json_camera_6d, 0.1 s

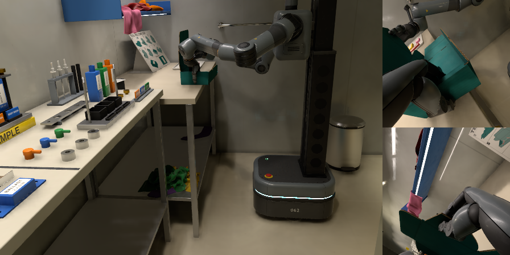R -10 -492 2027, -19 13 -97, -98 -7 18, 0, tips 17 37 123, 24 50 125, 6 50 124, -13 49 121. L 25 -264 1822, 6 92 38, -19 39 -90, 31, tips 17 -29 123, 26 -76 125, 6 -77 124, -15 -76 121. Base. Camera 1187, -5 -94 -33
{"right": {"position": [-0.010, -0.492, 2.027], "rotation": [0.040, -0.989, -0.141, -0.981, -0.066, 0.183], "gripper": 0.000, "thumb": [0.017, 0.037, 0.123], "index": [0.024, 0.050, 0.125], "middle": [0.006, 0.050, 0.124], "ring": [-0.013, 0.049, 0.121]}, "left": {"position": [0.025, -0.264, 1.822], "rotation": [0.980, 0.024, -0.200, -0.194, 0.387, -0.902], "gripper": 0.031, "thumb": [0.017, -0.029, 0.123], "index": [0.026, -0.076, 0.125], "middle": [0.006, -0.077, 0.124], "ring": [-0.015, -0.076, 0.121]}, "base": [0.000, 0.000, 0.000]}

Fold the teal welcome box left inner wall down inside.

{"right": {"position": [-0.010, -0.491, 2.028], "rotation": [0.037, -0.989, -0.143, -0.981, -0.063, 0.182], "gripper": 0.000, "thumb": [0.024, 0.075, 0.102], "index": [0.022, 0.025, 0.112], "middle": [0.006, 0.039, 0.118], "ring": [-0.012, 0.043, 0.117]}, "left": {"position": [0.024, -0.262, 1.820], "rotation": [0.979, 0.023, -0.200, -0.193, 0.394, -0.898], "gripper": 0.025, "thumb": [0.017, -0.033, 0.122], "index": [0.026, -0.072, 0.125], "middle": [0.006, -0.074, 0.124], "ring": [-0.015, -0.076, 0.121]}, "base": [0.000, 0.000, 0.000]}
